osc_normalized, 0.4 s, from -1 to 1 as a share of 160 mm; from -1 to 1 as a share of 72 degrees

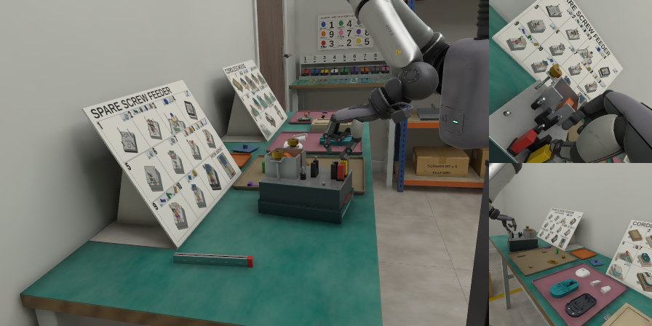R 376 21 130, 27 -12 -96, 82 -49 29, 8, tips 13 25 105, 13 54 105, 6 36 62, -8 34 55. Base. Camera 614 802 369, -6 -95 -30, -99 8 -6

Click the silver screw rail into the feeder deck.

[0.098, 0.084, 0.112, 0.007, 0.025, 0.173, 0.82, 0.000, 0.000, 0.000, 0.000, 0.000, 0.000, 0.000, 0.000, 0.000, 0.000, 0.000, 0.000, 0.000, 0.000, 0.000]
